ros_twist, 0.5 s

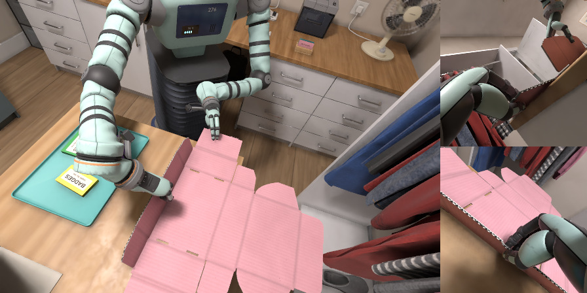R 661 -315 892, -16 7 -98, 66 75 -5, 0, tips 12 32 103, 18 42 104, 3 45 104. L 515 -97 853, 83 -17 -53, -52 11 -85, 0, tips 14 -34 103, 18 -45 105, 6 -47 104. Base. Camera 910 -349 1439, -48 35 -80, 41 90 14

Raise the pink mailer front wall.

right_twist: {linear: {x: -0.083, y: 0.052, z: 0.007}, angular: {x: -0.09, y: 0.09, z: -0.22}}
right_gripper: {position: 0.000}
right_thumb: {thumb_x: 0.000, thumb_y: 0.000, thumb_z: 0.000}
right_index: {index_x: 0.000, index_y: 0.000, index_z: 0.000}
right_middle: {middle_x: 0.000, middle_y: 0.000, middle_z: 0.000}
left_twist: {linear: {x: -0.036, y: 0.078, z: -0.002}, angular: {x: 0.02, y: 0.06, z: -0.68}}
left_gripper: {position: 0.000}
left_thumb: {thumb_x: -0.001, thumb_y: 0.002, thumb_z: 0.001}
left_index: {index_x: 0.000, index_y: 0.002, index_z: -0.001}
left_middle: {middle_x: 0.000, middle_y: 0.000, middle_z: 0.000}
cmd_vel: {linear: {x: 0.000, y: 0.000}, angular: {z: 0.000}}
